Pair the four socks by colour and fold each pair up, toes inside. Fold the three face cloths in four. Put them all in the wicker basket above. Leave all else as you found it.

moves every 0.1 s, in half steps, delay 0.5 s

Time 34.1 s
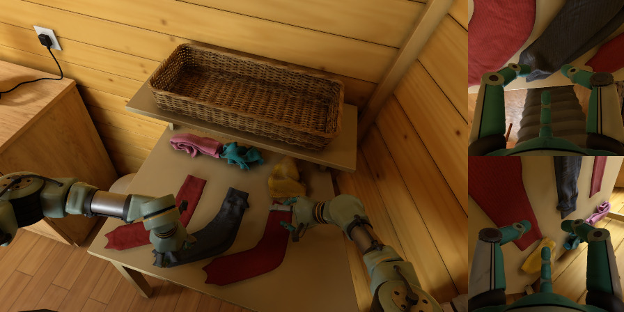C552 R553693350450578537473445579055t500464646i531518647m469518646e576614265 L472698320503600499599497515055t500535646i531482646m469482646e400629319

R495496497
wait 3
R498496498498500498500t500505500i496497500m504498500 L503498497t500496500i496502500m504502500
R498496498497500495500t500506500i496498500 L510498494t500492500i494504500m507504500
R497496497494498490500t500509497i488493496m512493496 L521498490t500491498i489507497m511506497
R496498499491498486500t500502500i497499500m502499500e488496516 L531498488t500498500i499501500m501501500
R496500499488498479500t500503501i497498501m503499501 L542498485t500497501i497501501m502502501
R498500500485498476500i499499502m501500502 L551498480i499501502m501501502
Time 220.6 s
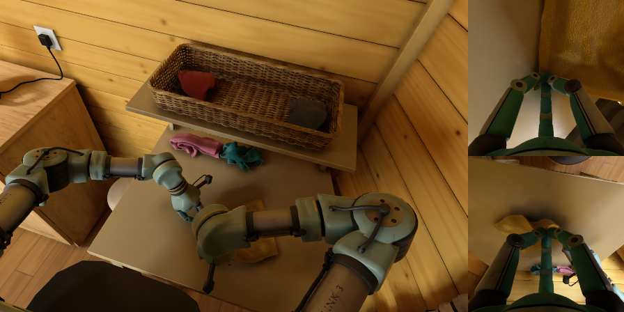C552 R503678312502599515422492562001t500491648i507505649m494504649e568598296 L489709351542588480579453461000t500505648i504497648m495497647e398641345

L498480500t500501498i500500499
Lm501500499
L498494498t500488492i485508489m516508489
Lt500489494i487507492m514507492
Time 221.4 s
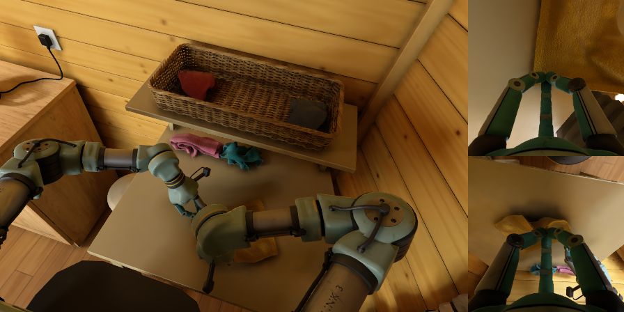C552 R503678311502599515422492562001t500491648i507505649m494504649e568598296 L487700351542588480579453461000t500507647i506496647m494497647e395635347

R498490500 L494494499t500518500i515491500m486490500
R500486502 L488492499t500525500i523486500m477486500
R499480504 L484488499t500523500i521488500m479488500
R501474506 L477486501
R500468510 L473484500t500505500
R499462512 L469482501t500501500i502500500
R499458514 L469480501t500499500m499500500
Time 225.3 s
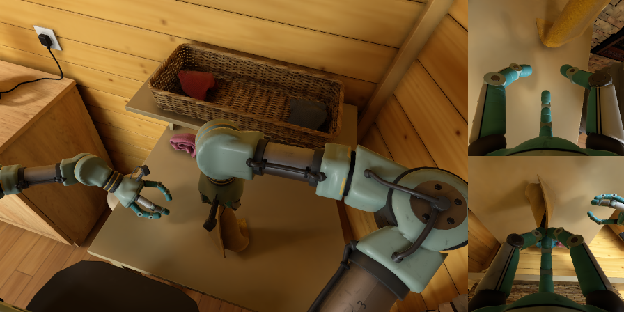C552 R505638329504599517425492566000t500491648i507505649m494504649e565569288 L460690349580557484535433434053t500534647i529483647m470483647e352642327

hold
hold
hold
hold
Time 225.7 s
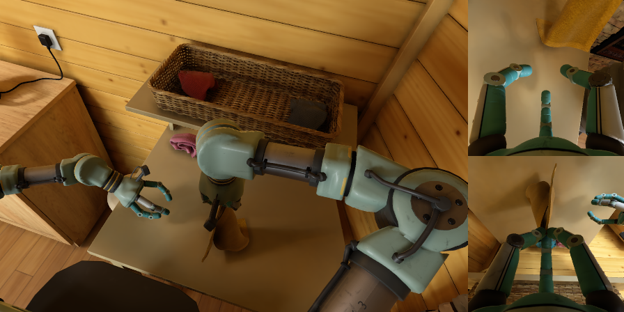C552 R505638329504599517425492566000t500491648i507505649m494504649e565569288 L460690349580557484535433434053t500534647i529483647m470483647e352642327

hold
hold
hold
hold
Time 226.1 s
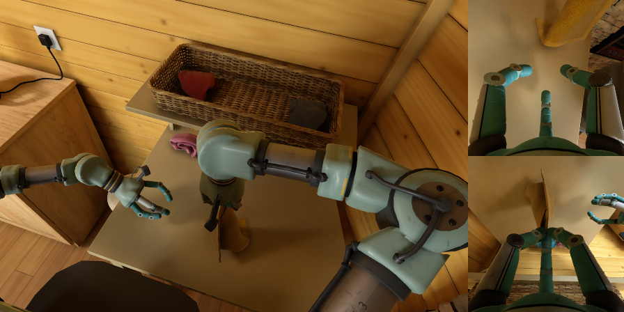C552 R505638329504599517425492566000t500491648i507505649m494504649e565569288 L461690349580557483534433434053t500534647i529483647m470483647e352643328

hold
hold
hold
hold
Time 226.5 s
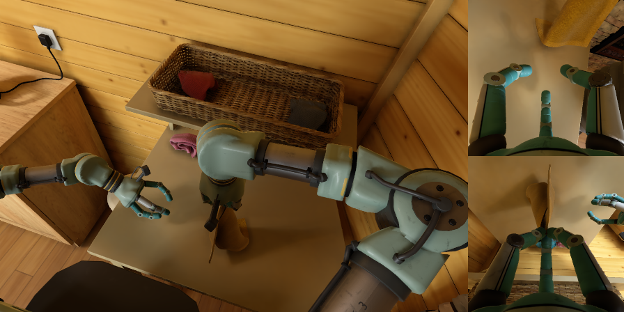C552 R505638329504599517425492566000t500491648i507505649m494504649e565569288 L461690349580557483534433434053t500534647i529483647m470483647e352643328

hold
hold
hold
hold
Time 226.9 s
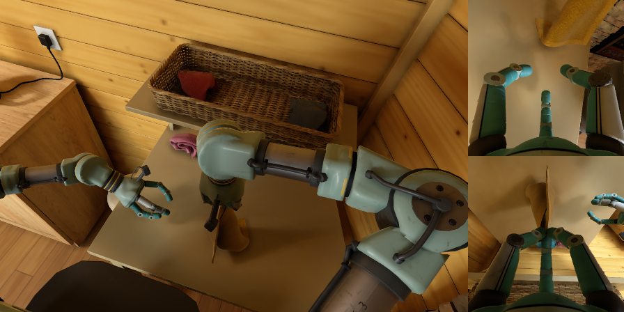C552 R505638329504599517425492566000t500491648i507505649m494504649e565569288 L461690349580557483534433434053t500534647i529483647m470483647e352643328

hold
hold
hold
hold
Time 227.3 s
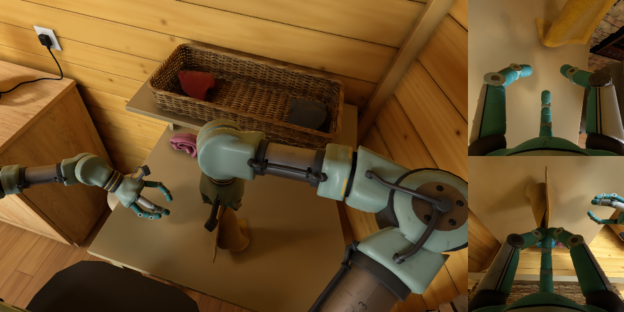C552 R505638329504599517425492566000t500491648i507505649m494504649e565569288 L461690349580557483534433434053t500534647i529483647m470483647e352643328

hold
hold
hold
hold
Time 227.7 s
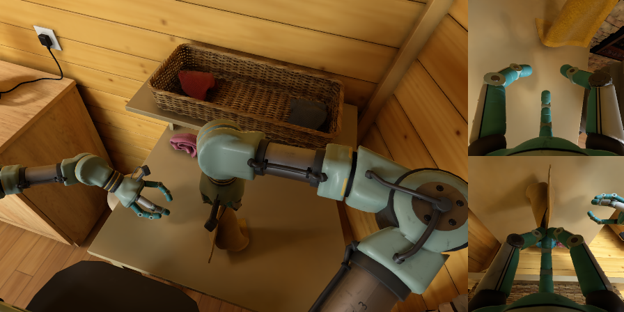C552 R505638329504599517425492566000t500491648i507505649m494504649e565569288 L461690349580557483534433434053t500534647i529483647m470483647e352643328

hold
R500498498502502500500
R500498498502506502500 L503498497
R500498498502510502500 L503498495500498500500
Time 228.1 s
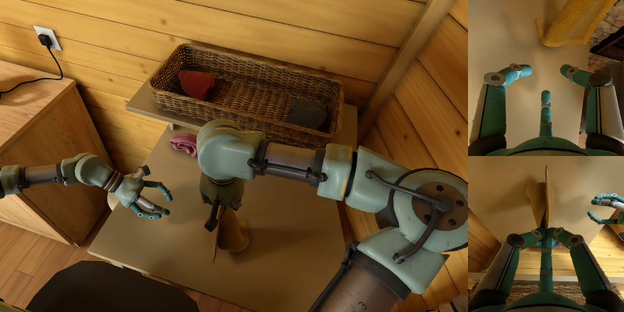C552 R505638329504599517425492566000t500491648i507505649m494504649e565569288 L461690349580557483534433434053t500534647i529483647m470483647e352643328

R500496498500514502500 L504500493500498498500
R500496498499520504500 L504500491
R500496498501524504500 L506502491500498498500
R502496498501530506500 L506502489
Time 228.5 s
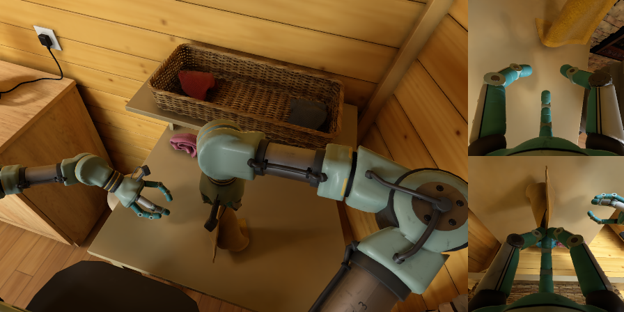C552 R505638329504598517425491566000t500491648i507505649m494504649e565569288 L461690349580557483534433434053t500534647i529483647m470483647e352643328

R502496500501534506500 L508502490498498498500
R502496500501538506500 L509504488
R502496500501540506500 L509504488499498496500
R502498500500542508500 L509504486501496496500
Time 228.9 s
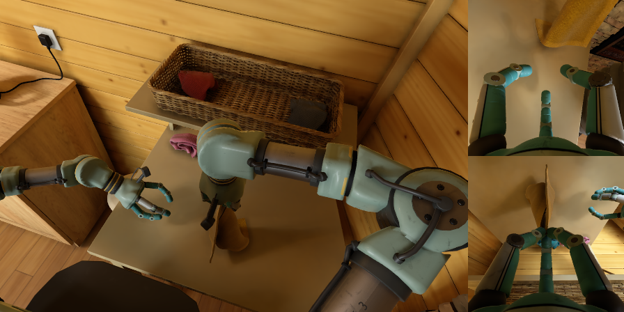C552 R505638329503599517432490572001t500491648i507505649m494504649e565568288 L461691348581557484534433434053t500534647i529483647m470483647e352643327

R502498500502544509500 L507504485
R500496500502546509500 L509504486500496498500
R502496500502546509500 L510506484498496498500
R502496500500546508500 L510506484
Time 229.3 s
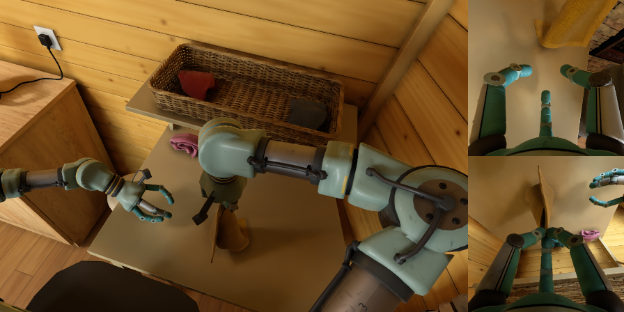C552 R505638330503599516447488584000t500491648i507505649m494505648e564566287 L463692347582556484534432435053t500534647i529483647m470483647e352644327

R502496500500546508500 L510506484499498496500
R502496500500546508500 L510506484501498496500
R500496500502546509500e496494499 L510506484501496496500
R502496500502546509500 L509504486
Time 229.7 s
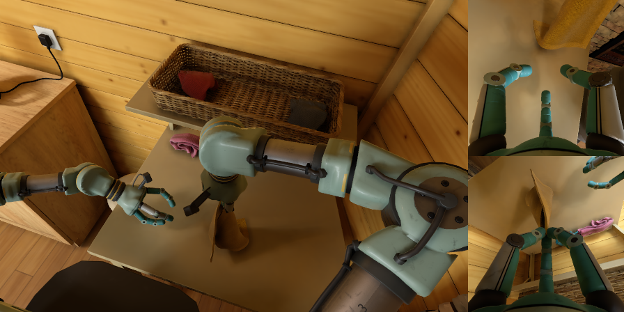C552 R505638330503599516471485594000t500491648i507505649m494505648e563564286 L464693345583554486534431436053t500534647i529483647m470483647e352646326

R502496500502544509500 L509504486500496498500
R502496498500540508500 L509504486498498498500
R500496498500538508500 L509504488498498498500
R500496498501534506500 L506504489498498498500
